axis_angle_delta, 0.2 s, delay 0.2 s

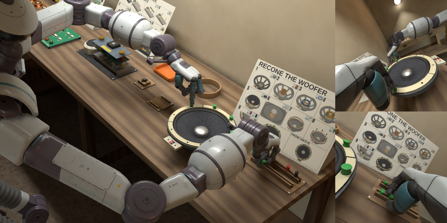R 952 -261 45, 6 2 -100, 93 35 6, 17, tips 21 39 153, 34 77 154, 9 77 154. L 779 55 139, 11 -33 -94, -57 75 -33, 0, tips 29 -54 100, 26 -60 154, 8 -55 93. Base. Camera 215 -1285 1172, 26 75 -60, 95 -30 3

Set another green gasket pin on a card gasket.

right position: 0.2 0.1 -0.1; gripper: 1.5; thumb: 0.0 0.3 0.0; index: 0.0 -0.2 0.0; middle: 0.0 -0.3 0.0
left position: 0.0 0.0 -0.3; rotation: 0.82 0.54 -0.18 0.5; thumb: 0.1 -0.1 0.0; index: 0.0 0.2 -0.1; middle: 0.0 0.0 0.0
base: 0.0 0.0 0.0
